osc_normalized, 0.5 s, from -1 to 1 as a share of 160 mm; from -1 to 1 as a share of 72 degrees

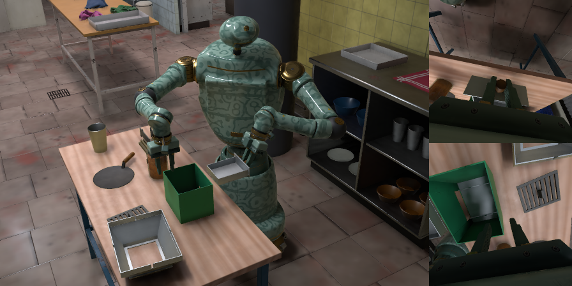R 654 -164 176, 1 0 -100, 64 -77 0, 40. L 479 106 124, 28 -34 -90, 76 65 -1, 19. Base. Camera 2004 423 1111, -84 -24 -49, -26 97 -4

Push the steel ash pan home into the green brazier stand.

[-0.004, 0.014, -0.061, 0.000, 0.000, 0.000, 0.27, -0.007, -0.004, -0.060, -0.003, -0.002, 0.007, 1.00, 0.000, 0.000, 0.000]
